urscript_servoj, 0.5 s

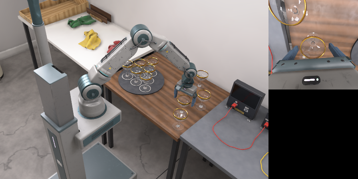R joints 26 41 -14 94 13 46 -50, 507 -321 104, 0 0 -100, -8 100 0, 110. Torso joints 489. Base. Camera -602 -916 1220, 56 51 -65, 69 -73 3
servoj([0.4497, 0.7151, -0.2468, 1.6461, 0.2279, 0.8067, -0.8740])
rq_move(1)
set_torso([0.489])
set_base([0.000, 0.000, 0.0000])

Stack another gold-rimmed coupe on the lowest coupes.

servoj([0.4507, 0.7183, -0.2454, 1.6462, 0.2286, 0.8030, -0.8748])
rq_move(94)
